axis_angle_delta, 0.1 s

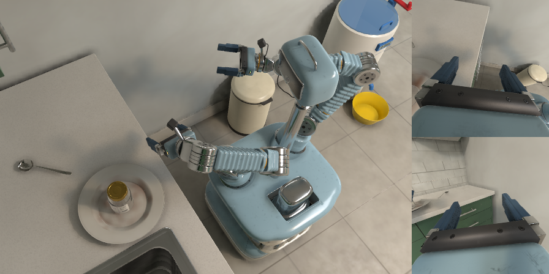R 282 122 1035, 56 83 8, 82 -56 7, 94. L 103 452 1034, 83 12 -54, 8 -99 -9, 94. Camera -508 706 2098, 43 -29 -85, -53 -85 2

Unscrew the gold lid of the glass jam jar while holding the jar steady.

right position: -3.0 7.0 0.3; rotation: 0.00 0.00 1.00 6.0
left position: -4.9 5.2 0.6; rotation: -0.07 -0.10 0.99 9.1
